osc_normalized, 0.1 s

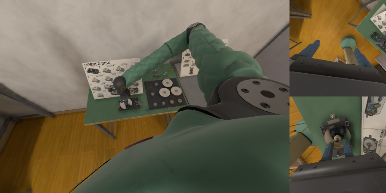R 530 -118 74, 0 0 -100, 92 -39 0, 32. L 548 500 642, 0 0 -100, 0 -100 0, 110. Base. Head -32 58. Camera 121 -32 770, 45 -28 -85, -52 -85 1

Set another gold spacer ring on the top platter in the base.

[0.002, 0.005, -0.011, 0.000, 0.000, 0.000, 0.60, 0.000, 0.000, 0.000, 0.000, 0.000, 0.000, -1.00, 0.000, 0.000, 0.000, 0.000, 0.000]
